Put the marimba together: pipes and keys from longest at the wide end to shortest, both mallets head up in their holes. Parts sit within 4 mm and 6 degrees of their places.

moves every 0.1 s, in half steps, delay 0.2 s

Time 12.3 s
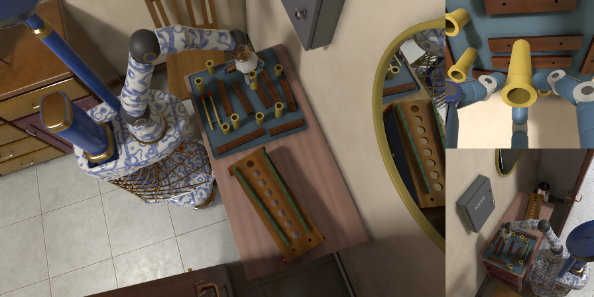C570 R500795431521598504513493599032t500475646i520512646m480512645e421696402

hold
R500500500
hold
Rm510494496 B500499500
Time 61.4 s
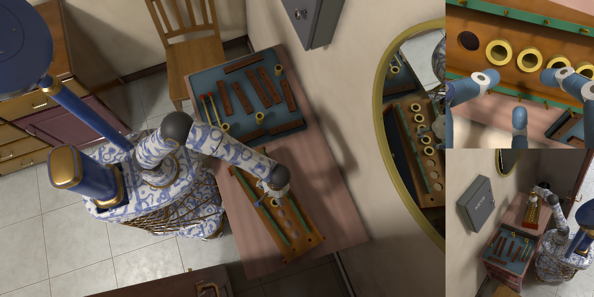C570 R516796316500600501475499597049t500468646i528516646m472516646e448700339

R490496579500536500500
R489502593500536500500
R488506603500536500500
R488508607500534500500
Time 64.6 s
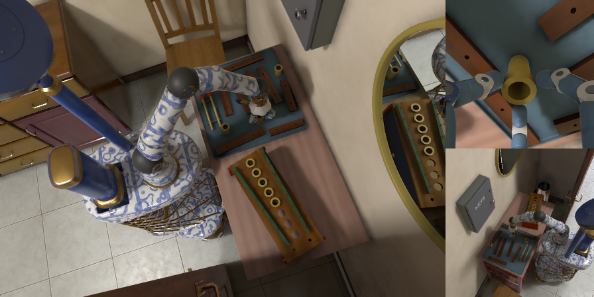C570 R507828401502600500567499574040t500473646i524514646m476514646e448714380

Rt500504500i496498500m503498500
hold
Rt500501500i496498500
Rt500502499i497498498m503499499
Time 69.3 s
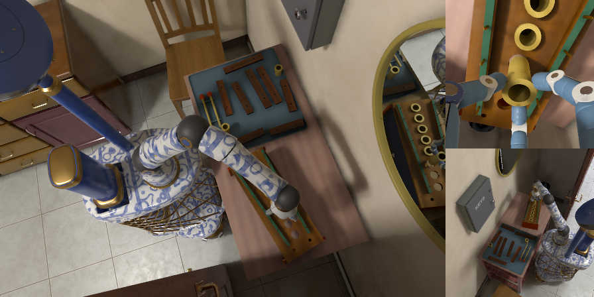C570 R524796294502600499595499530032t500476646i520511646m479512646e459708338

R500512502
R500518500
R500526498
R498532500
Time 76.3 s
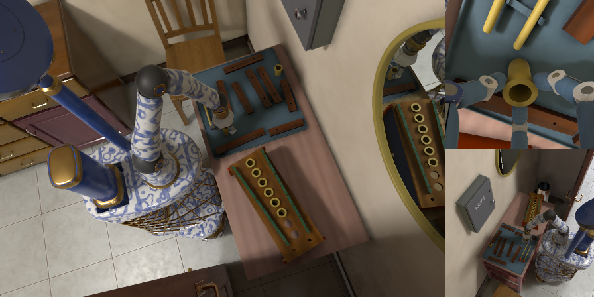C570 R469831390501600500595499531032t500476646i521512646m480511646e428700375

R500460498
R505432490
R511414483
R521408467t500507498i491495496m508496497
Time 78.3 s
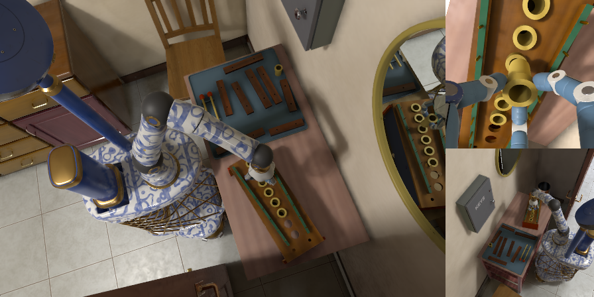C570 R507792322502600500595498531031t500476646i520512645m480511645e436695350

R555496406e567538467
R555496404498500496500e563540461
R553502406
R549516415
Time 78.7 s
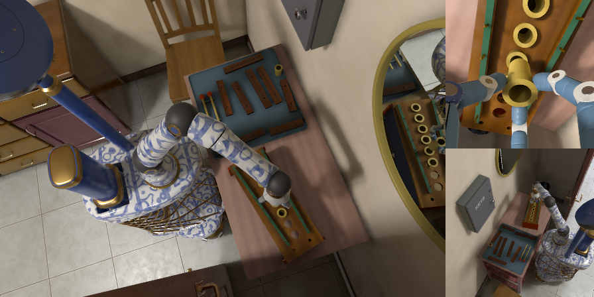C570 R521791299503600500595497531031t500476646i520512645m480511645e455705343

R542530427
R528536454
R511532481
R502518498t500507498i490494496m509496497
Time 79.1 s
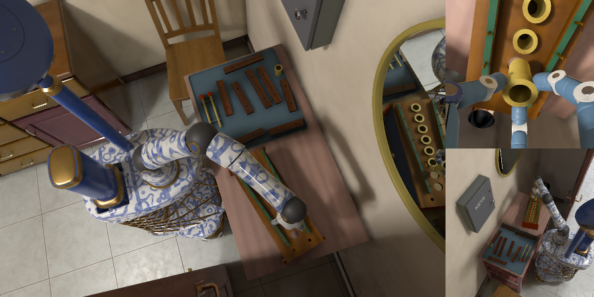C570 R529795284503600500595497531031t500476646i520512645m480511645e464713334

R500506500t500505499i492496497m507497498
R500500500
Rt500505498
R500500500
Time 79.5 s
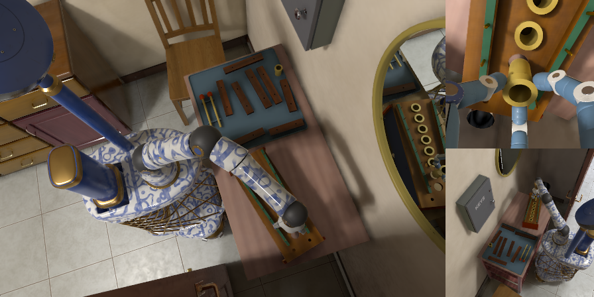C570 R530799283504600500595497531032t500476646i521512646m479512646e466716333

R498506500498502502500
R498514502496502502500
R498520502
R498520502
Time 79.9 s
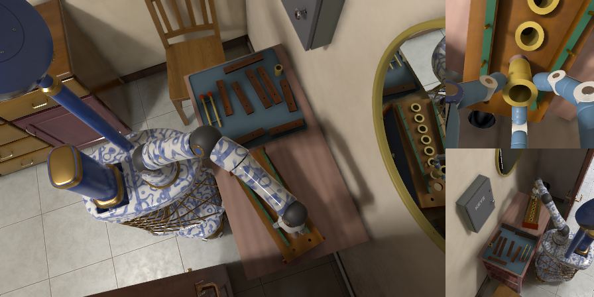C570 R529799283503600499595498530032t500476646i521512646m479512646e467716333

R500526500
R500532500
R500534500
R500532500
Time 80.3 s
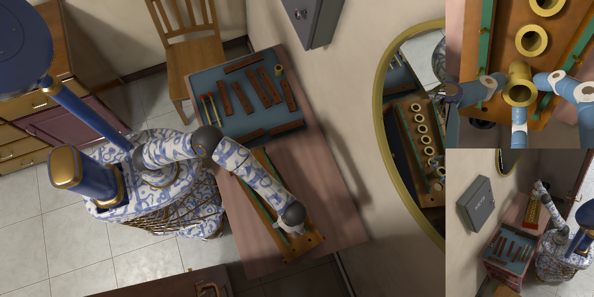C570 R529805283503600498595498530032t500476646i521512646m479512646e468717333

R500526500
R500518500
R498512500
R498510500
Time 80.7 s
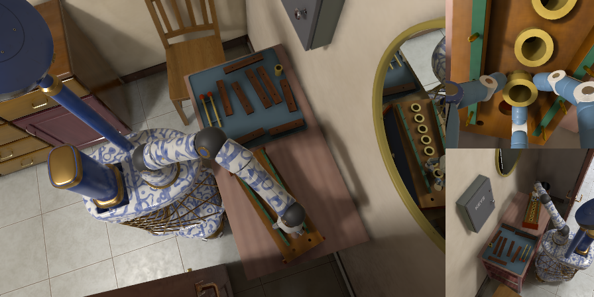C570 R529811283503600498595498530032t500476646i521512646m479512646e469719333

hold
hold
hold
Rt500503499i496498498m504498498
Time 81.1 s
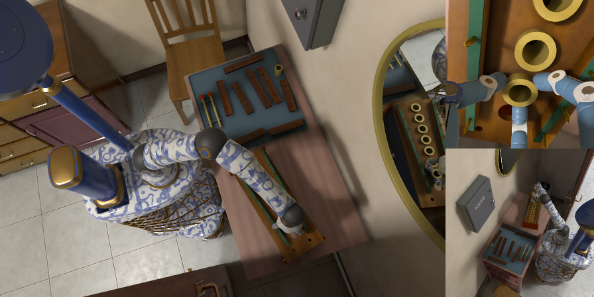C570 R529813283503600498595498530033t500476646i521513646m479512646e470720333

Rt500501500i499500500m501500500
Rt500499500i501500500m499501500
R500498500t500498500i501501500m498501500
R500486500t500497500i502501500m498501500
R500470500t500497500i502501500m498501500e497494508
R501448510t500495500i504502500m496502500
R502426528500498502500t500495500i504502500m495503500
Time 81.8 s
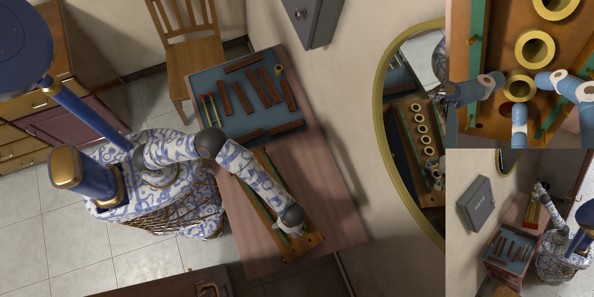C570 R529811283503600498595498530037t500473646i523514646m477513646e470719333

R502422550i504502500
R506436579
R507462599500500498500t500499500
R506486607502500496500
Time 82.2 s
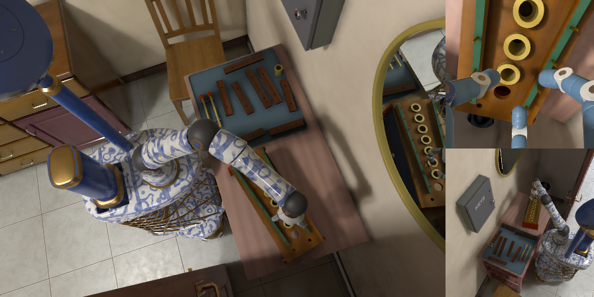C570 R530796291503600497595498531047t500468646i527516646m473516646e465714337

R504506609504502494500
R504518609
R504526609502500496500e484496551
R506528609502500496500e486502551
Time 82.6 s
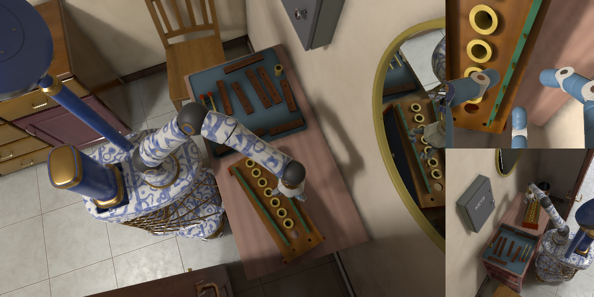C570 R531795314506600499595494530049t500467646i528516646m472516646e459708348

R504530607502500496500e489504545
R504530607502500496500e491506543
R506530607502500496500e493508544
R504532607502500496500e495512544
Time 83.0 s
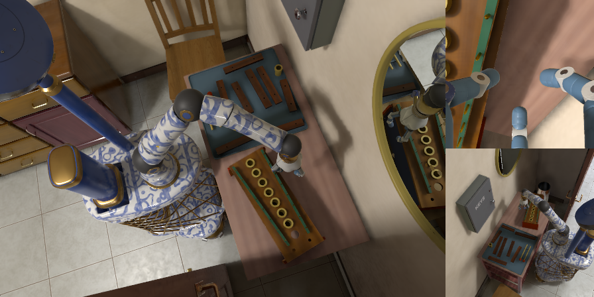C570 R532801337509600500595492530049t500467646i528516646m472516646e455708358

R504532607502500496500e495516544
R504530607502500496500e495520544
R504530607502498496500e497522546
R506530607502498496500e497524546
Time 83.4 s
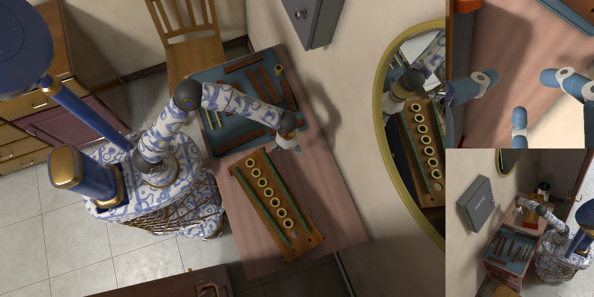C570 R534808361511599501595489530049t500467646i528516646m472516646e454711368

R506530607502500496500e498528546
R504532607502500496500e498532546
R504530603504500496500e499536544
R505528597504500496500
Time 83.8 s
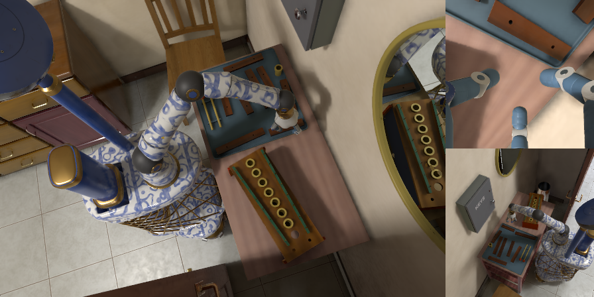C570 R535814384514599502594486530049t500467646i528516646m472516646e453717379

R504524581502500496500
R502518558
R502508532
R501502512
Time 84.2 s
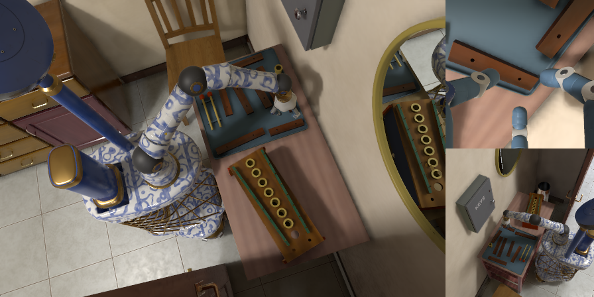C570 R536820403516599503594484530049t500467646i528516646m472516646e453725387

R500500502
hold
hold
B500503500
B500512500
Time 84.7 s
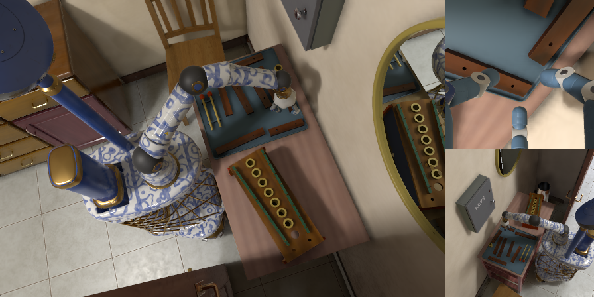C570 R536821406516599504594483530049t500467646i528516646m472516646e453726389

B500523500
B500533501
B500539501
B500541500
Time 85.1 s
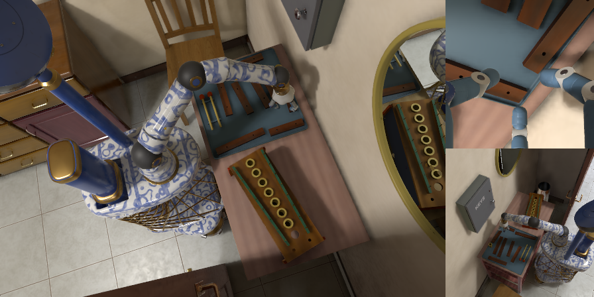C570 R534821412516599504594483530049t500467646i528516646m472516646e452726394

B499537500
B499528501
B500517501
hold
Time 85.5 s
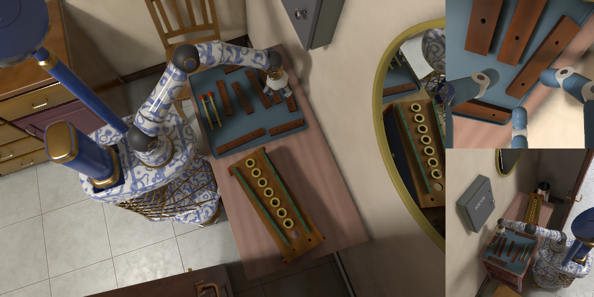C570 R529821429516599504594483530049t500467646i528516646m472516646e446726410

hold
hold
hold
hold
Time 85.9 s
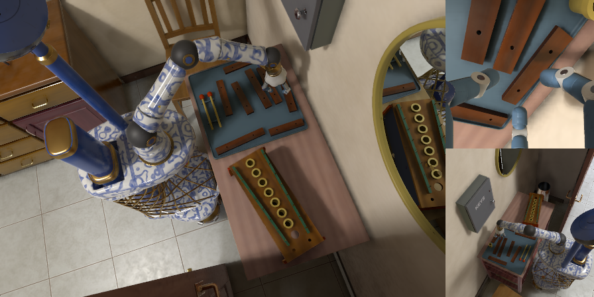C570 R528821431516599504594483530049t500467646i528516646m472516646e445726414

hold
R501500514
R501500532500500498500
R504500552
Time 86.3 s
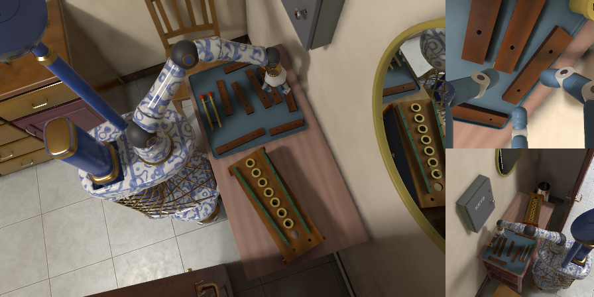C570 R528821431516599504594483530049t500467646i528516646m472516646e445726414

R506498571502500496500
R507498585502500496500
R507500591502500494500
R507510583502500494500
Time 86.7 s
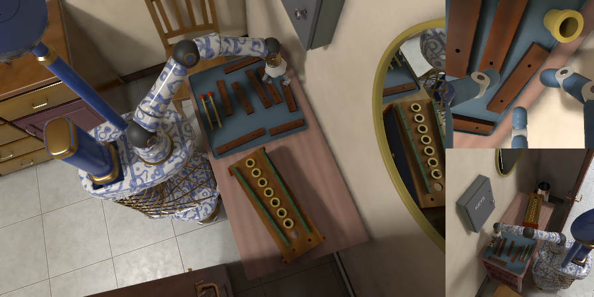C570 R529821444518598505594481530049t500467646i528516646m472516646e445731418

R504516571
R504520546504500498500
R502522522
R502514506
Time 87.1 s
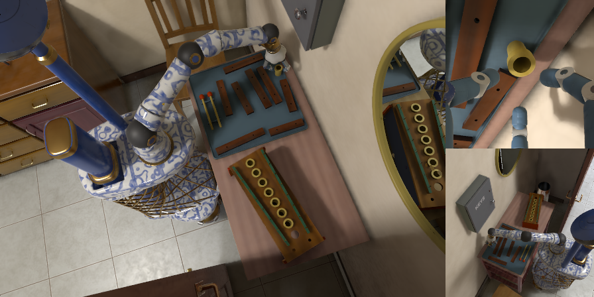C570 R530823461521598505593479530049t500467646i528516646m472516646e446741423

hold
hold
hold
R498514500498498498500
R498528502
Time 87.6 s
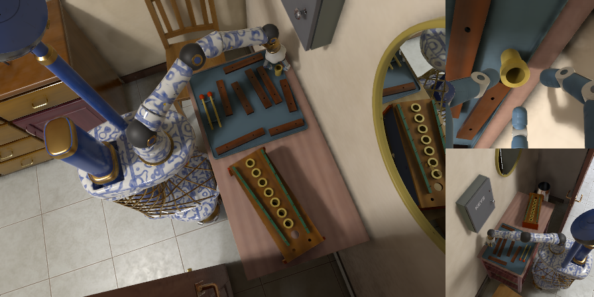C570 R531825463521597507593478529049t500467646i528516646m472516646e447744423

R500530502
R500526500t500502500i499499500m502499500
R500518498t500504500i497498500m504498500
R500510498t500504500
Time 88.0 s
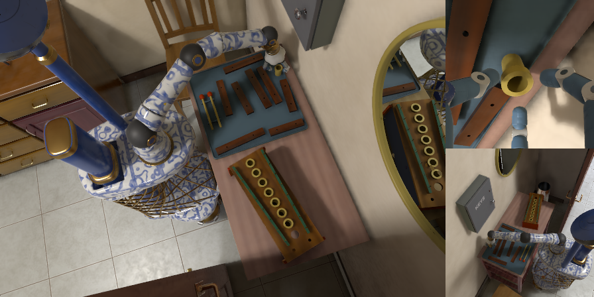C570 R531830463522597506593477530049t500467646i528516646m472516646e447746424

R500504498t500504500i497498500m504498500
Rt500504500i497498500m503498500
Rt500502500
Rt500505499i493496498m507496498
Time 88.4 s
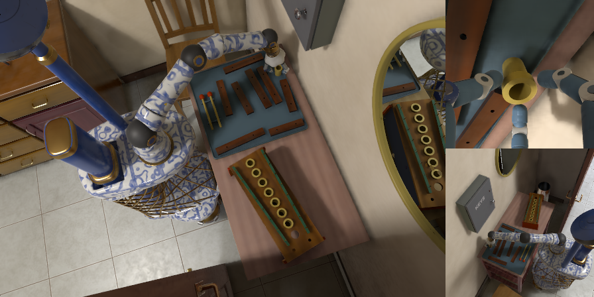C570 R531833463522597506593477530041t500472646i525515646m476514646e448747424

R500500500t500504500i497498500m503498500
Ri500500501m501500501
Rt500502499i497498499m503498499
Rt500505498i491494496m509494496
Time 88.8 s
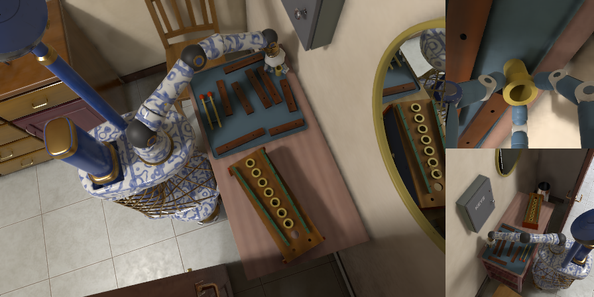C570 R531833463522597506593477530034t500475646i522513646m479512646e448747425

Rt500509496i486492493m514491493
R500500500i487493494m513493494
Ri488494495
hold
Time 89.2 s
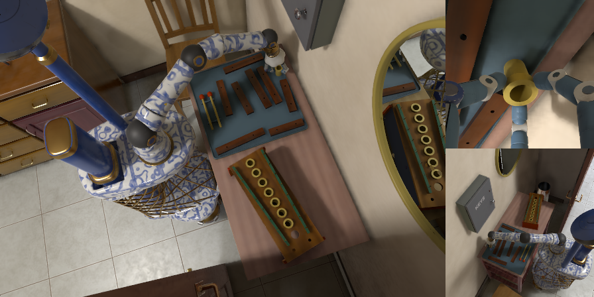C570 R531833463522597506593477530032t500476646i521512645m480511646e448747425

hold
R500482496
R501464488
R501450462e487456491
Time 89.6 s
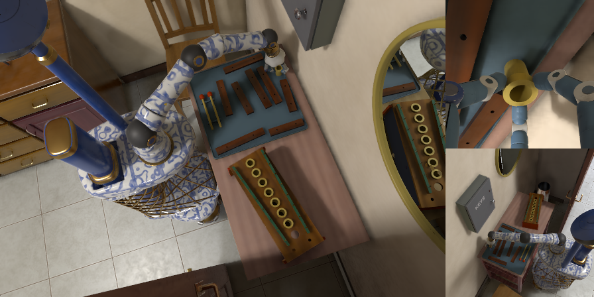C570 R531833463522597506593477530031t500476646i521512645m480511646e448747425

R501446434
R501454410500504502500
R504466396500508502500
R504472394498510502500
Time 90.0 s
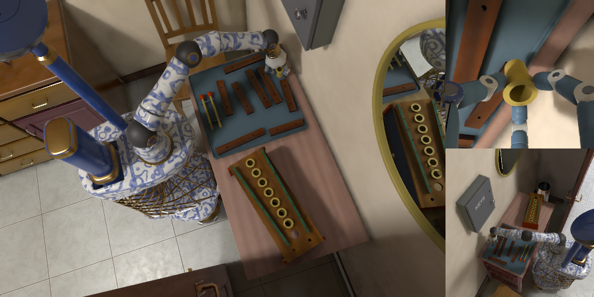C570 R531822452522597506593477530031t500476646i521512645m480511646e445738422

R502474394498508502500
R502474394498506502500
R505474392498506502500e501462462
R503474392500506502500e501466462
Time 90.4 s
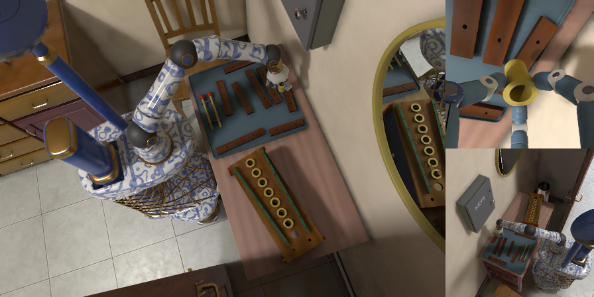C570 R531816429521598505594478525031t500476646i521512645m480511646e445725414

R502474394500506502500
R505474392498506502500
R504476394498506502500
R502476394500506500500
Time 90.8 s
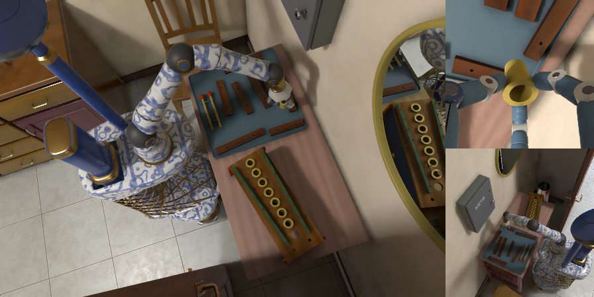C570 R532811406521598504596479520031t500476646i521512645m480511646e445717404

R502474394500506500500
R502474394498506502500
R504476394498506502500
R504474394500506502500e511494459
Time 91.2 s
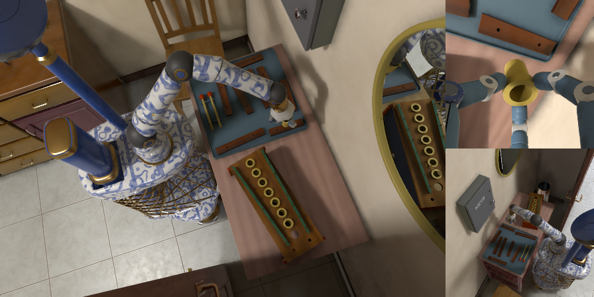C570 R532806383521598503596479516031t500476646i521512645m480511646e446712394

R505474392500506502500e513498461
R505476392498506500500
R502476394498506500500
R502474394500506500500
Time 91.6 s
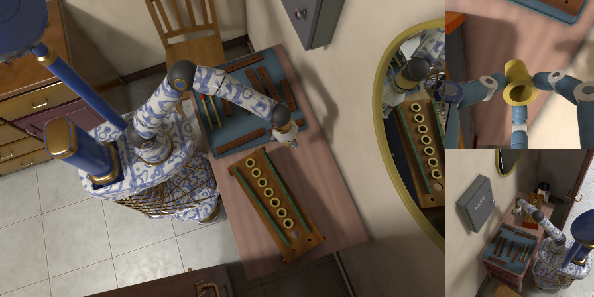C570 R533800360519598502597480512031t500476646i521512645m480511646e449710384

R503476392500506502500
R505476392
R504476394500504500500
R502476394500506500500i488495495m512495494e522518452
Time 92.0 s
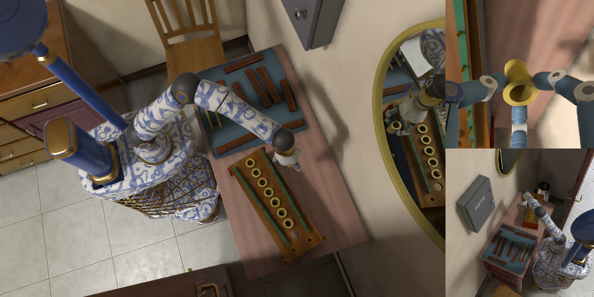C570 R533795336519598501598481508031t500476646i521512645m480511646e452710374

R502476394500506500500
R504476394498506500500
R503478392498506500500
R503480392500508500500
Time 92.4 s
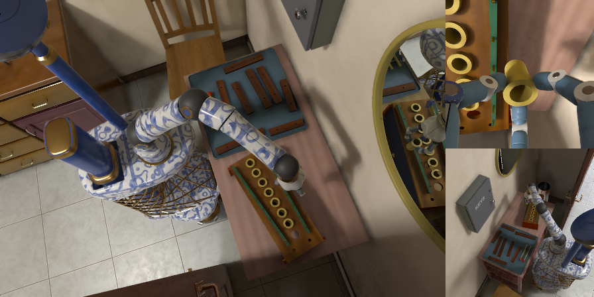C570 R534790313518598500598482504031t500476646i521512645m480512645e457714362

R505486392500510502500
R504502394500508500500
R502522398
R501546416498502500500
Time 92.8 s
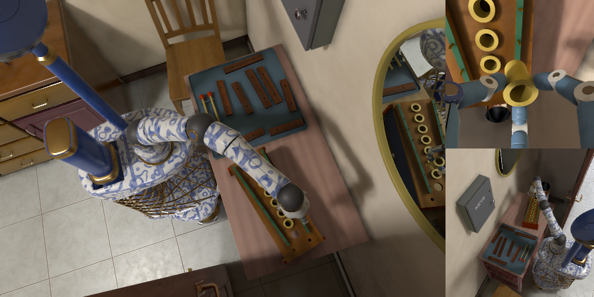C570 R535786290517599499599483498031t500476646i521512645m480512645e462722346

R503564442
R502560472
R501542490500500498500
R500520498
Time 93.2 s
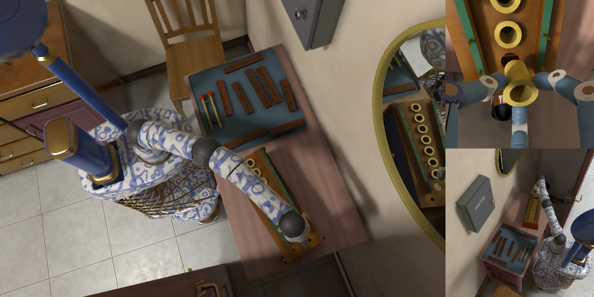C570 R535797274516599498599484497031t500476646i521512645m480512645e465735331

R500506500
hold
hold
hold
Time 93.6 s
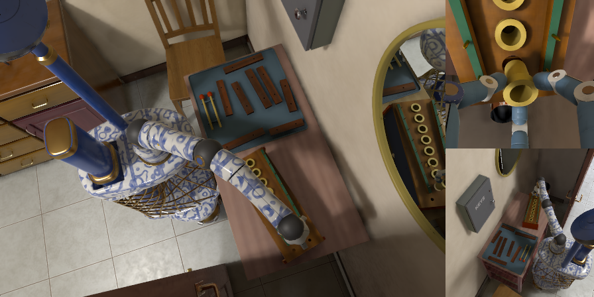C570 R535801273517599498598483497031t500476646i521512645m480512645e465737330

R498508498502500502500
R498516496
R498518496
R498520498
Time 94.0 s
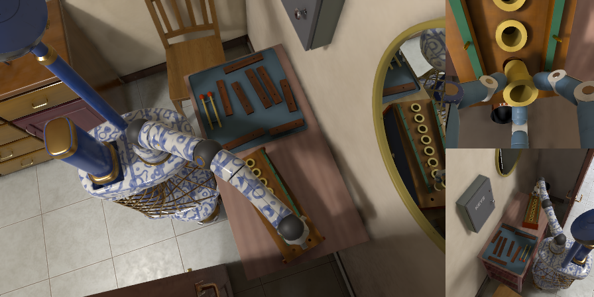C570 R535802273516599499599484497031t500476646i521512645m480512645e465738330

R500526500
R500530500e512514505
R500528502
R500522502
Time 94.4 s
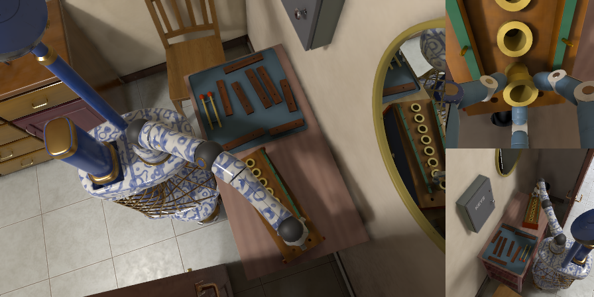C570 R535808273516599499599484497031t500476646i521512645m480512645e466740330

R500514500
R500510500
hold
hold
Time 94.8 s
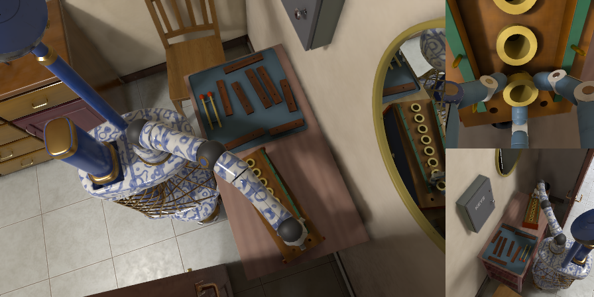C570 R535811273516599499599484497031t500476646i521512645m480512645e467741330

hold
Rt500505498i494498498m506497498
Rt500499500i499500500m501500500
Ri501500500m499500500
R500498500t500498500i501500500m499501500
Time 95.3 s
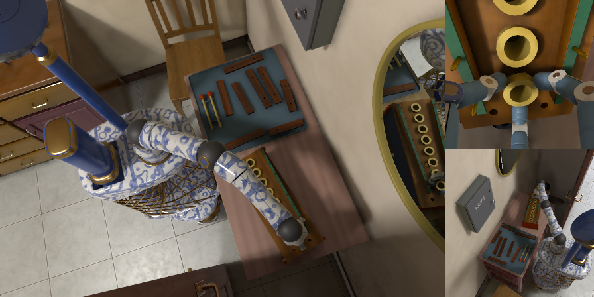C570 R535812273516599499599484497032t500476646i521512646m480512645e467741330

R500486500t500498500i502501500m498501500
R498470502t500497500m498501500
R491454517t500495500i504503500m496502500
R480442545t500490500i508505500m491505500
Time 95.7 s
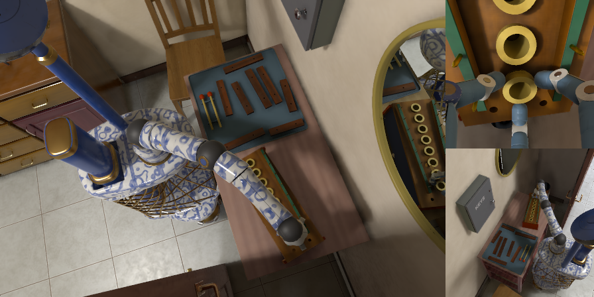C570 R534809273516599499599484497037t500473646i524513646m478513646e467740330

R471446562500494502500
R467466568500480504500i506503501m494504501
R464484571498470506500m497502501
R459494585498468506500
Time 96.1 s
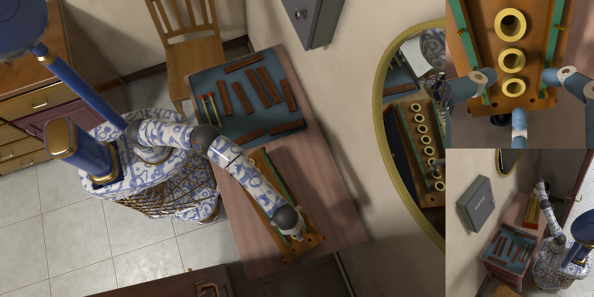C570 R530799283516599499599484501054t500464646i530517646m470517646e464729339

R454496597498468506500
R452498600498470506500e460444569
R452500602498472506500m499500500
R450502602498472506500
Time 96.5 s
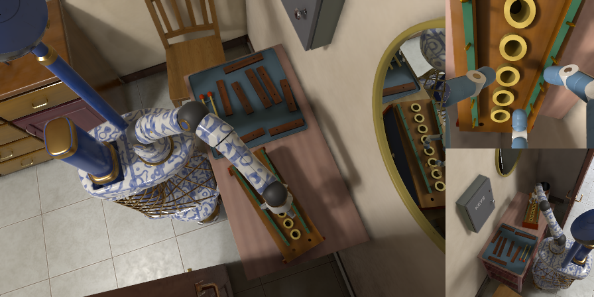C570 R520798304513599501596487526058t500463646i532518647m468518647e455712356

R450502600500472506500
R452500600500472506500
R452500600498472506500
R452504602498470506500
